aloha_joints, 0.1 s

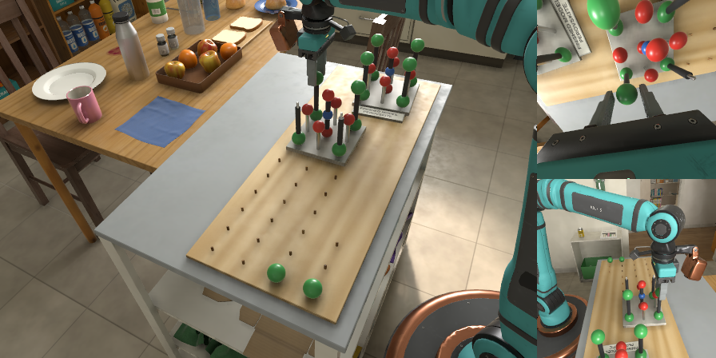R joints 30 8 93 0 79 -30, 648 -341 159, 0 0 -100, 0 100 0, 44. Camera 288 502 689, 39 -61 -69, -88 -47 -7
[0.526, 0.142, 1.615, 0.002, 1.383, -0.522, 0.40]

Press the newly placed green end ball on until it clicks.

[0.525, 0.138, 1.589, 0.002, 1.412, -0.521, 0.40]
